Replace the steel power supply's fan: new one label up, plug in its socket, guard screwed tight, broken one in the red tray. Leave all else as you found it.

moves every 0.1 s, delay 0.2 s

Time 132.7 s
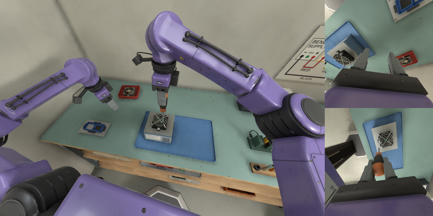C550 R495581326499600498519502598028e561555287 L438611346516598513436500577056e374573277 E516550

R489515505501497500500
R497508502
hold
hold
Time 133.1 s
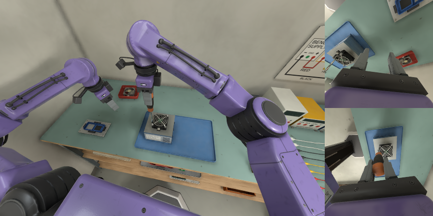C550 R486587329499600499511501599028e554559287 L438611346516598513436500577056e374573277 E516550

hold
R501503501
R502506502
R502510502
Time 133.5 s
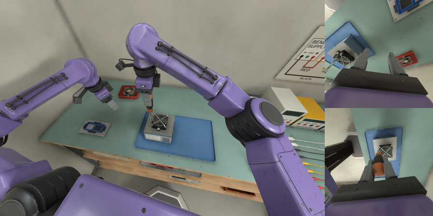C550 R486587329499600499511501599028e554560288 L438611346516598513436500577056e374573277 E516550

R502511501500504500500
R501508500500525500500
R501505500500549500500e506488498
R500502500500569500500e506479495
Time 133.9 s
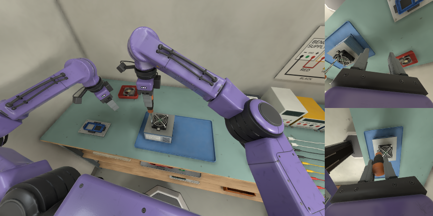C550 R486590330499600499513501599028e555561288 L438611346516598513436500577056e374573277 E516550

R500502500499579500500
R500502500499584500500
R500502500499585500500e503470490
R500502500499585500500
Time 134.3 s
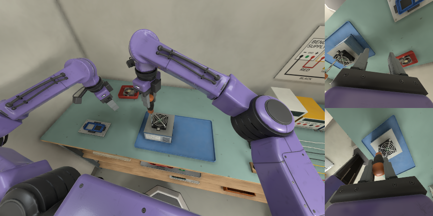C550 R486590330499600500572501569028e557554286 L438611346516598513436500577056e374573277 E516550

R500502500499585500500e498473489
R500502500499586500500
R500502500499586500500e493473487
R500502499499586500500
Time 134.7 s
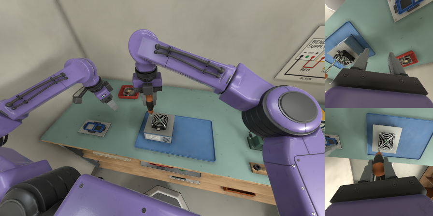C550 R487590330499600501599501488028e556545283 L438611346516598513436500577056e374573278 E516550

R500502499499585500500
R500502499499585499500e486476484
R499502499499585499500
R499502500499586499500e483481484
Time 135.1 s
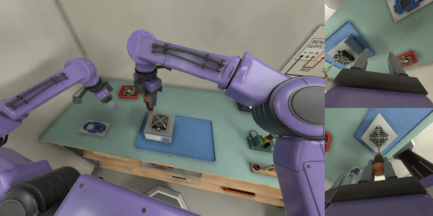C550 R487590330499600501552501415028e554536278 L438611346516598513436500577056e374573277 E516550

R499502500499586499500e486487488
R500502500499586499500e491494494
R500502500499585500500e496499498
R500502500499585500500e499502501
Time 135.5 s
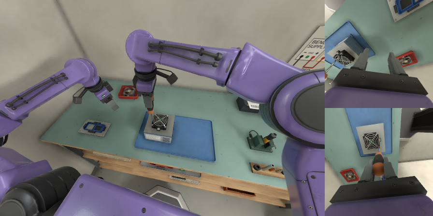C550 R486590330500600500466500406028e550531274 L438611346516598513436500577056e374573277 E516550

R500502500499585500500e500502501
R500502499499585500500e500502501
R500502499499581500500e501502502
R500502499499561500500
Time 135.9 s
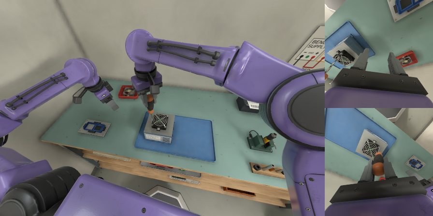C550 R486590330500600500405500468028e549532274 L438611346516598513436500577056e374573277 E516550

Re501502502
R500502500499516500500
hold
hold
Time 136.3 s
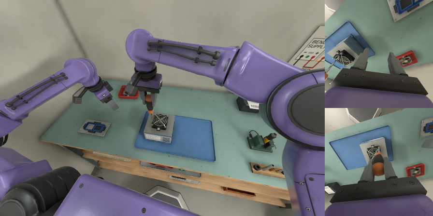C550 R486590330500600500404500529028e549532274 L438611346516598513436500577056e374573277 E516550

hold
R499498499
R499495499500496500500
R499495499500475500500
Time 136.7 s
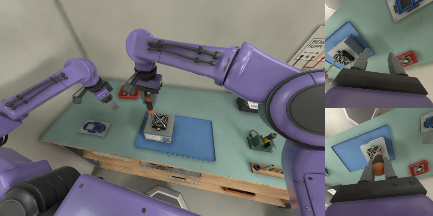C550 R486590330500600499405500531028e549532275 L438611346516598513436500577056e374573277 E516550

R499495499500451500500e508512510
R500497499500430500500e512518514
R501499500501421500500
R501499500501417500500e513523516
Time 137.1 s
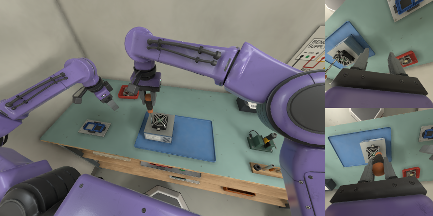C550 R486589329500600499400500494028e551534277 L438611346516598513436500577056e374573277 E516550

R501500500501416500500
R500499500500416500500e510527514
R501500500500416500500
R501500500500415500500e506530514
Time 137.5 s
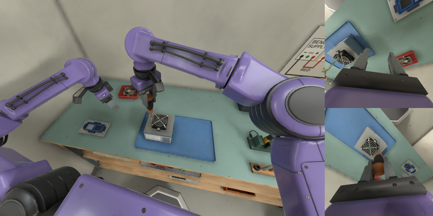C550 R486589329500600500441500419028e555541281 L438611346516598513436500577056e374573277 E516550

R501500500500415500500
R500500500501415500500e503532512
R500500500501415500500
R500500500501415500500e498532509
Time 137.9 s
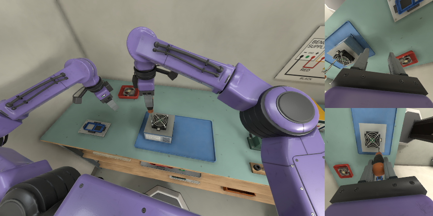C550 R486589330500600500526500404028e556550285 L438611346516598513436500577056e374573277 E516550

R501500500500416500500e498525506
R501500500500416500500e500516503
R501500500500416500500e500506501
R500500500500415501500e499503501
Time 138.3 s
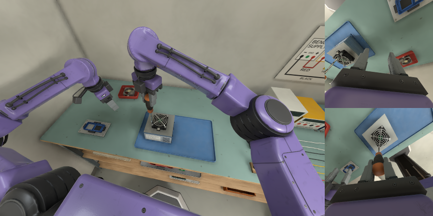C550 R487589330499600500592501460028e556558287 L438611346516598513436500577056e374573277 E516550

R500500500500415501500e500501500
R500499500500415501500e500500500
R500499500501415501500e500499500
R500499500501415500500e499500500
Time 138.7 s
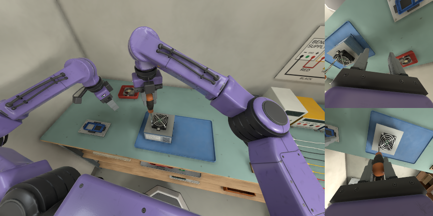C550 R487589330499600499589501546028e555559288 L438611346516598513436500577056e374573277 E516550

R500500500501420500500
R500504500500440500500
R500507500500468500500
R500507500500509500500
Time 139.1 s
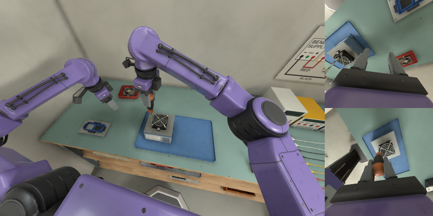C550 R486589330499600499525501597028e555560288 L438611346516598513436500577056e374573277 E516550

R500504500500544500500
R500502499500568500500e506477495
R500502499499580500500
R500502500499584500500
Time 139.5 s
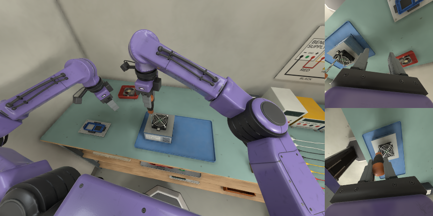C550 R486591330499600500547500588028e556558288 L438611346516598513436500577056e374573277 E516550

R500502500499585500500e501472491
R500502500499585500500
R500502499499585500500
R500502499499586500500e496472487
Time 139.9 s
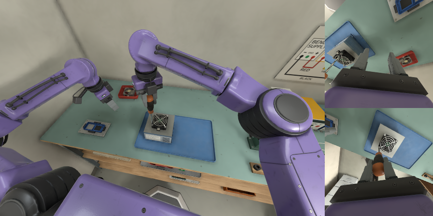C550 R486590330499600501598501521028e557549285 L438611346516598513436500577056e374573277 E516550

R500502500499586500500e494476488
R500502500499586500500
R499502500499586500500e490479487
R499502499499586500500
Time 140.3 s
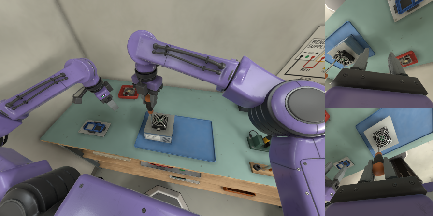C550 R487590330499600501577501436028e555541281 L438611346516598513436500577056e374573277 E516550

R499502499499585500500
R499502500499585500500e484479483
R500502500499585500500e486486488
R499502500499586500500e490493493
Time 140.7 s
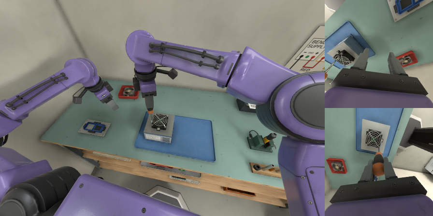C550 R486590330500600501499501400028e551533276 L438611346516598513436500577056e374573277 E516550

R500502500499586500500e496498498
R500502500499586500500e498501501
R500502500499585500500e500503503
R500502500499585500500e500503502
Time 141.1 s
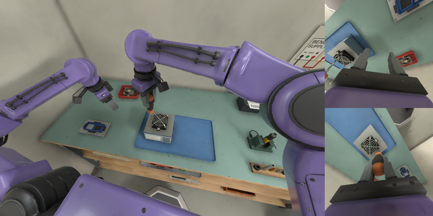C550 R486590330500600500421500439028e549531274 L438611346516598513436500577056e374573277 E516550

R500501500499581500500e499502501
R500498500499561500500e500502502
R500495500499533500500
R500495499500491500500e506508507
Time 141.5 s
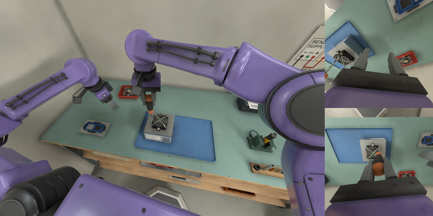C550 R486590330500600500402500518028e549532274 L438611346516598513436500577056e374573277 E516550

R500495499500456501500e511513511
R500497499500432501500e513519515
R501499500500421500500
R501500500500417500500
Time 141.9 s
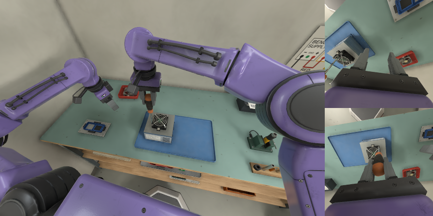C550 R486589330500600500400500494028e552535277 L438611346516598513436500577056e374573277 E516550

R500500500501416500500
R500500499501415500500e509523513
R501499499501415500500
R501500499501415500500e508529513
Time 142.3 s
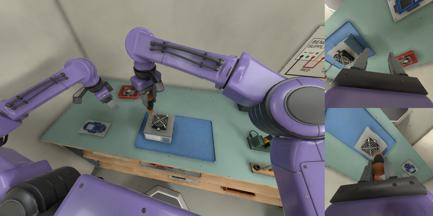C550 R486589330500600500441500419028e554541281 L438611346516598513436500577056e374573277 E516550

R501500500500415500500
R501500500500416500500e502532512
R501500501500416500500
R500500500501416500500e498532510
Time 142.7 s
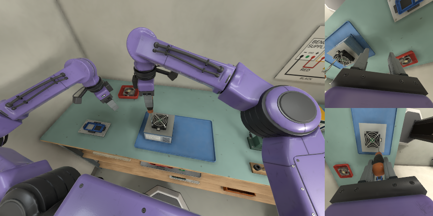C550 R486589329500600500526500404028e556550285 L438611346516598513436500577056e374573277 E516550

R500500500501415501500e499526507
R500500500501415501500e498517505
R501500501500415501500e499508502
R501500500500415500500e498503501
